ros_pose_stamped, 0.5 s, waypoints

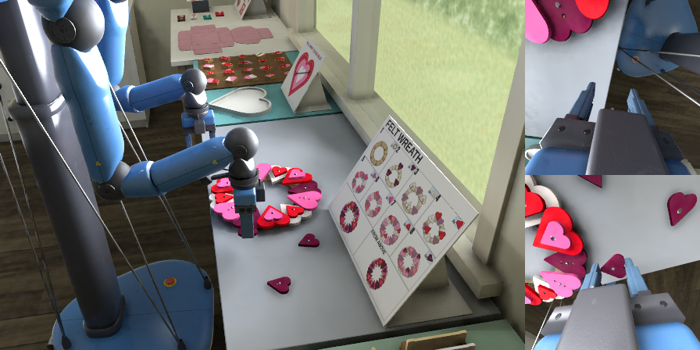R 386 -259 68, 0 -1 -100, -3 -100 1, 45. L 260 139 68, 0 0 -100, -99 -11 0, 61. Base. Camera 392 -1194 795, 3 85 -53, 100 -7 -4
right_pose: {position: {x: 0.3860, y: -0.2589, z: 0.0679}, orientation: {x: 1.000, y: -0.013, z: 0.001, w: 0.007}}
right_gripper: {position: 0.0450}
left_pose: {position: {x: 0.2604, y: 0.1395, z: 0.0676}, orientation: {x: 0.747, y: -0.665, z: 0.001, w: 0.001}}
left_gripper: {position: 0.0605}
base: {forward: 0.0000, left: 0.0000, turn_left: 0.000}

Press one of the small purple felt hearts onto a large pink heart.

right_pose: {position: {x: 0.3529, y: -0.1421, z: 0.0672}, orientation: {x: 0.922, y: -0.387, z: 0.001, w: 0.001}}
right_gripper: {position: 0.0435}
left_pose: {position: {x: 0.2604, y: 0.1394, z: 0.0678}, orientation: {x: 0.746, y: -0.666, z: 0.001, w: 0.001}}
